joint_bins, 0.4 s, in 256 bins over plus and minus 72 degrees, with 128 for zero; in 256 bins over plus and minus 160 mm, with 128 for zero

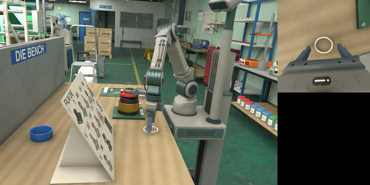R joints -22 27 40 109 -22 52 90, 333 377 32, 0 0 -100, -29 -96 0, 92. Torso joints 428. Base. Camera 499 1352 471, -10 -96 -28, -99 8 6

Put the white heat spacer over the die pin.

126 130 126 129 126 125 130 214 128 128 128 128
